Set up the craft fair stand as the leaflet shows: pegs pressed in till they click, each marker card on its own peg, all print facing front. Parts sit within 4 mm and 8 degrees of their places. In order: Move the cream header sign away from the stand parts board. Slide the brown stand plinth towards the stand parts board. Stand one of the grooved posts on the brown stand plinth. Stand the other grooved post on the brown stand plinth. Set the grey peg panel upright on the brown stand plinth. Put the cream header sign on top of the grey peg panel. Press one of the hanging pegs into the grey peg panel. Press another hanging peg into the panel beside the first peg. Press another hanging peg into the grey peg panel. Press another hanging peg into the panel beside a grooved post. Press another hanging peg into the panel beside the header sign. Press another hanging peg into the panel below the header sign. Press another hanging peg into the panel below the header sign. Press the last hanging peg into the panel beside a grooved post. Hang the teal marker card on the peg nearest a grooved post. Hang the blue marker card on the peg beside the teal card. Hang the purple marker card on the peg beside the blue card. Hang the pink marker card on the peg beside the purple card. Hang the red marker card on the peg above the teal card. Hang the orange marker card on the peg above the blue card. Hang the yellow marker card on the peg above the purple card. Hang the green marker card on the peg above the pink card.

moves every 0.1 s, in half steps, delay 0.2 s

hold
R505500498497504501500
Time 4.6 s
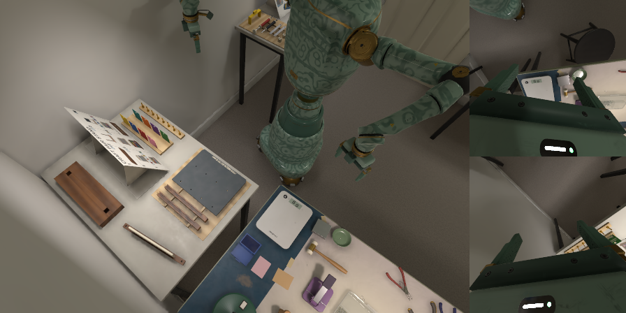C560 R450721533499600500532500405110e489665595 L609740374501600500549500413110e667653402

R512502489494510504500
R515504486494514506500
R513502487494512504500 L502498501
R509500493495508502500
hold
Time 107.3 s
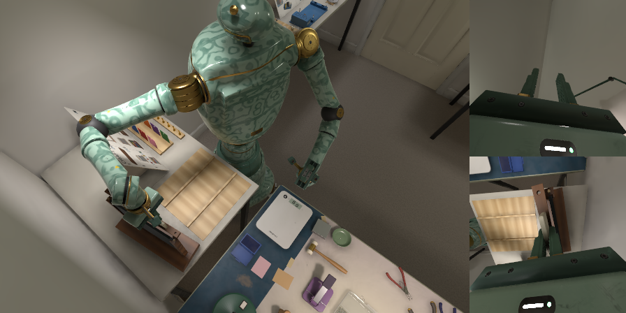C560 R435718311512599493450499413008e387677375 L560714356474411463447546428036e601729434

R496506496
R499508498501500502500
R500510500501500502500
R500510500501500502500
R501510502
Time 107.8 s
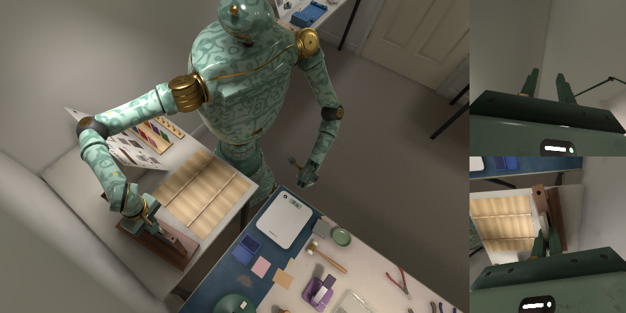C560 R434720309510599493450499413008e388676373 L560714356474411463447546428036e601729434

R501508502
R499506503499500498500
R499506503498500496500
R498506501498500496500
R498506501498500496500
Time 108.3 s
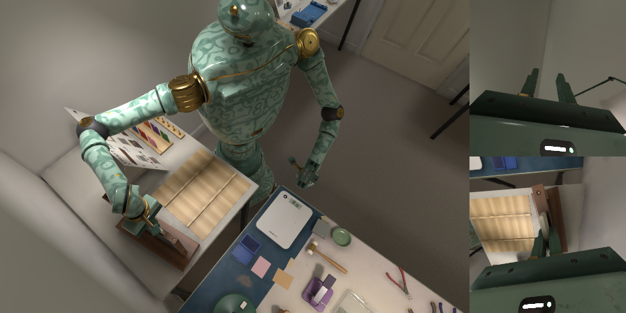C560 R434723309511599492450499413008e387676374 L560714356474411463447546428036e601729434

hold
R501504502
R500504500500500500500
hold
hold
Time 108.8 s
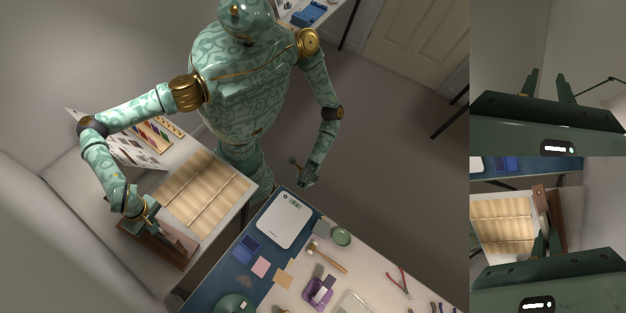C560 R434723309513599491450499413008e387677375 L560714356474411463447546428036e601729434

R498506501500500500523 L499500512500494504500
L500500522499488507500
L499502525500486509500
R501494502 L499500521499488507500
R501476502 L499500512
R500458500 L500500504
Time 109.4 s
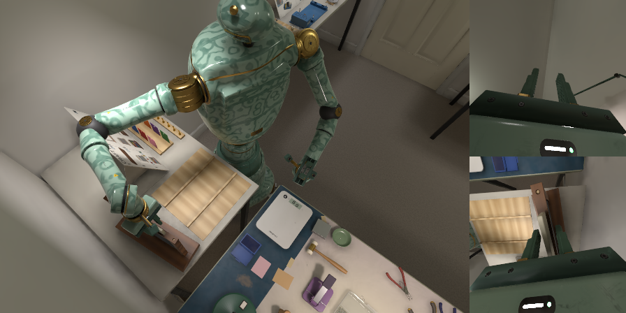C560 R434724309513599491450499413031e387677375 L560714361482410461451543424036e601733439

R500446500
R500444500
R500452500
R502464499
R500480500
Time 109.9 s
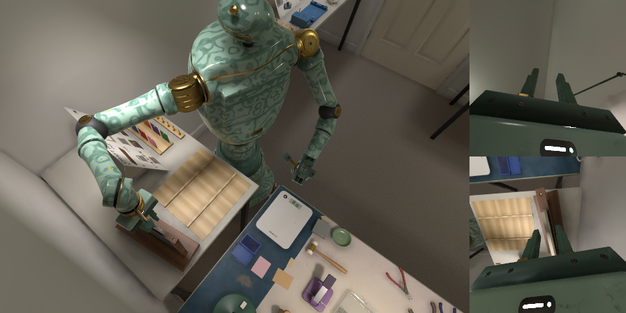C560 R434710309513599491450499413031e387675374 L560714361483410461452542423036e601733440

hold
hold
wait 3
B500501496
B500502489
R501498502 B500502481
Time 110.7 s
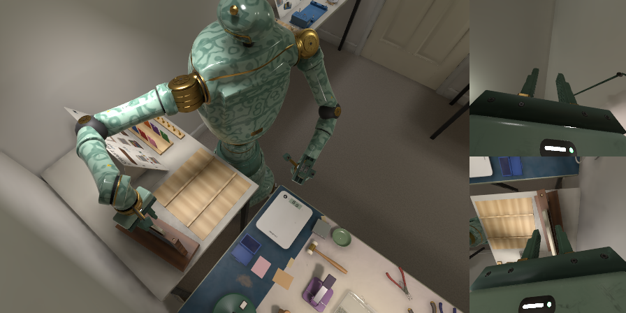C560 R434709309513599491450499413031e387674373 L560714361482410461452542423036e601733439

B499503473
B499505465
B499506458
B499507451
B499507445
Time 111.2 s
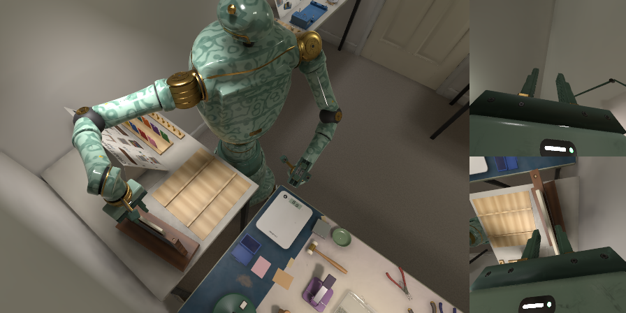C560 R420709320512599490440499420031e381674388 L551714356478410463443542430036e600733430

B500508438
B499509433
B499510428
B499510424
B499510421
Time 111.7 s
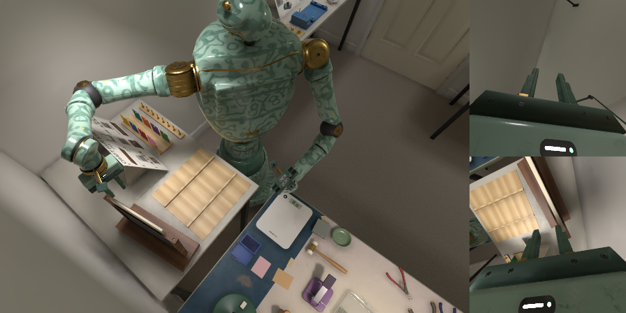C560 R398709342510599488425499434031e374674421 L534714351471410469430542443036e597733410

B499511420
B499511418
B499511416
B499511416
B499511416
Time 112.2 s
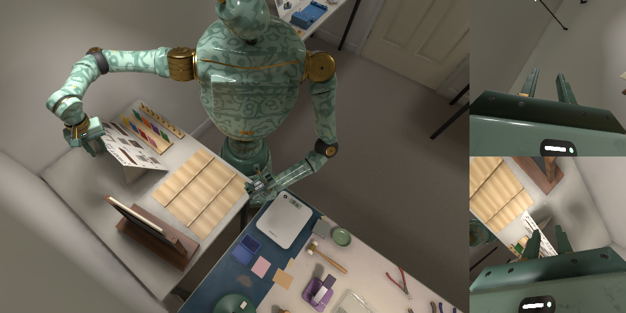C560 R375708381505599485409499459031e376674464 L508714349463410479416542466036e585733387

B499511419
B499511421
B498510424
B498510427
B499509432
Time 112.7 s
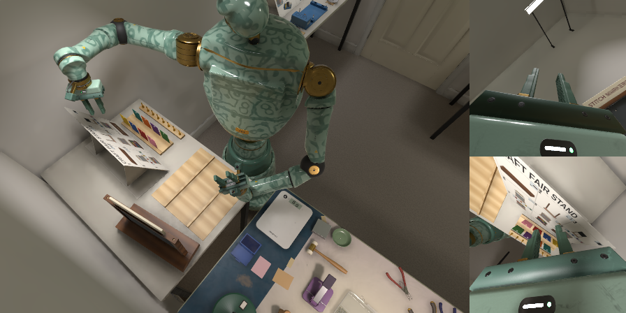C560 R365708430500599484400499491031e391674505 L479714356458410492409542496036e567733368

B499508438
B499508444
B499507449
B500506457
B500505464
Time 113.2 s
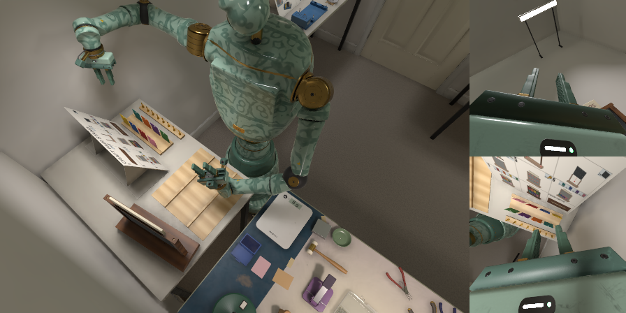C560 R368708464497599485401499514031e409674531 L463714367457410502411542516036e550733358

B499504472
B499503479
B500501487
hold
hold
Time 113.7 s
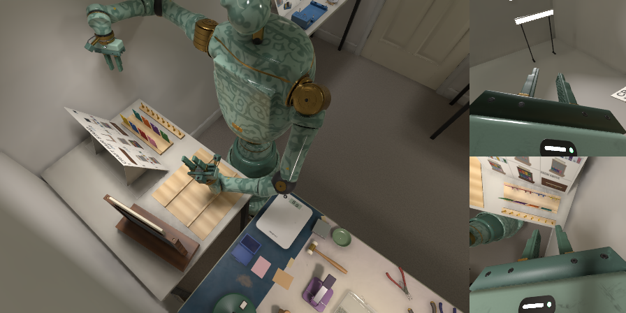C560 R371708478495599485403499524031e419674541 L456714372458410506413542525036e543733355

hold
hold
hold
hold
E502501
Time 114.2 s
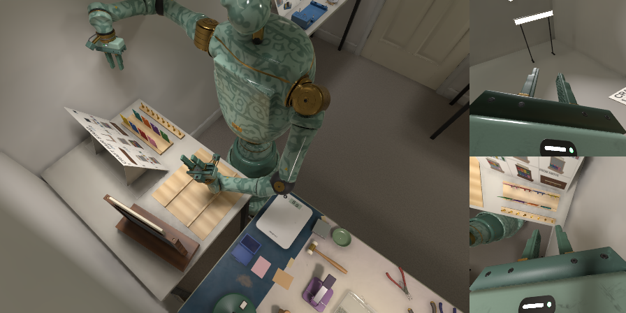C560 R371709479495599485403499524031e419674541 L456714372458410506413542525036e542733355

E521505
E551511
E583518
E602522
E602522
E580518
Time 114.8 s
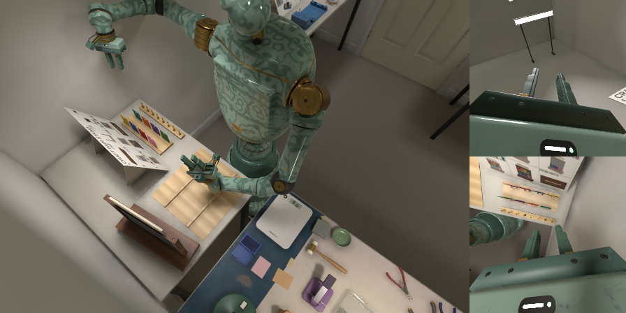C560 R371709479495599485403499524031e419674541 L456714372458410506413542525036e542733355

hold
hold
hold
hold
hold
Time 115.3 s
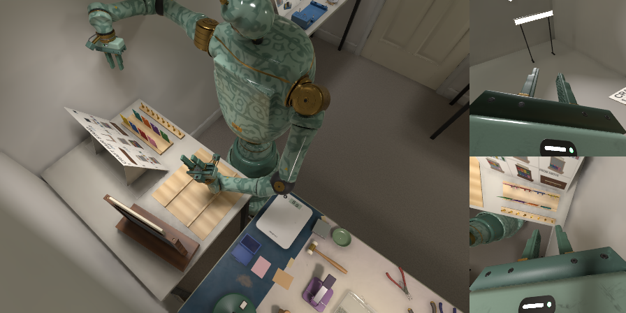C560 R371709479495599485403499524031e419674541 L456714372458410506413542525036e542733355

hold
hold
R504508489496508494492 L495496496499504491494
R508516475492516488500 L489492489499510480500
R510522465490522483500 L484490485500514474500
R512524460487526480500 L481490482499516470500
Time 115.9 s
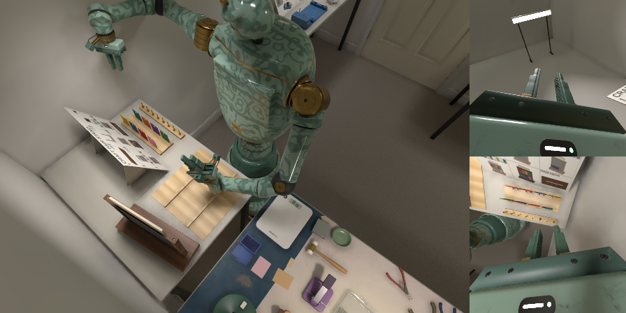C560 R372711475500598481405506531023e418674540 L454713371450414508419550529030e544731352

R512526460485528479500 L481488482500518468500
R510528459485528479500 L481488484500518468500
R511526457485528479500 L481490484500516468500
R511526457485528479500 L482490480501516466500
R510526459485528479500 L483490478503514467500
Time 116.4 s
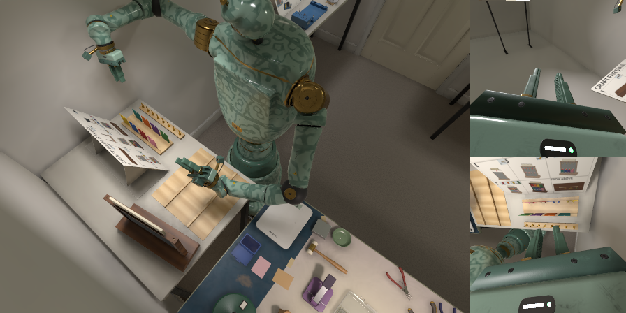C560 R375718465512594469418527550023e416674537 L449711366430430516440569539030e550719339

R510526459485528479500 L483490478505514465500
R510526459485528479500 L481490477505512465500
R508526458485528479500 L483488474505510465500
R508526458487528480500 L483490472507508466500
R508524458487528480500 L483490472510506465500
